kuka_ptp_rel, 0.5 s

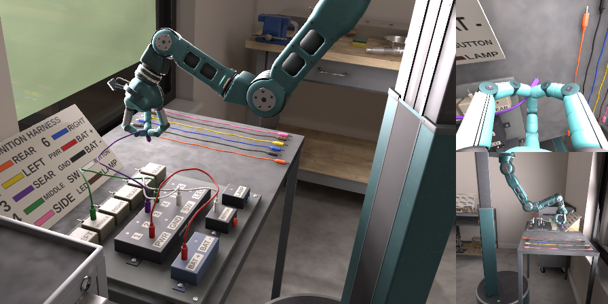R joints 25 24 91 22 -89 127, 514 -186 888, -4 -18 -98, -87 -49 12, 0, tips 0 -10 137, 4 2 136, -9 5 137. Torso joints 711. Base. Camera 434 888 1397, -11 -88 -46, -99 9 6

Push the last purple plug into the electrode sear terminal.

PTP_REL {A1 4.25, A2 3.77, A3 -11.99, A4 27.93, A5 -7.47, A6 1.66}
GRIP(0.0)
SET_thumb({thumb_x 0.0, thumb_y 2.1, thumb_z -2.0})
SET_index({index_x -2.1, index_y -1.1, index_z -3.1})
SET_middle({middle_x 2.0, middle_y -1.0, middle_z -2.0})
